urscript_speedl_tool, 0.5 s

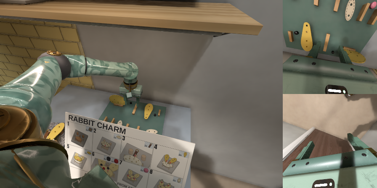R 556 549 -399, -1 100 0, -34 0 94, 110. L -53 525 520, 0 100 0, -97 0 24, 56. Base. Head 40 41. Camera 604, 0 66 75, 100 0 0

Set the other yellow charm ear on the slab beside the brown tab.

speedl(in_tool([0.000, 0.000, 0.000, 0.00, 0.00, 0.00]), a=5) # right
rq_move(0) # right
speedl(in_tool([-0.077, -0.156, 0.039, 0.00, 0.01, 0.00]), a=5) # left
rq_move(125) # left
set_base([0.000, 0.000, 0.000])
set_head([0.00, 0.00])
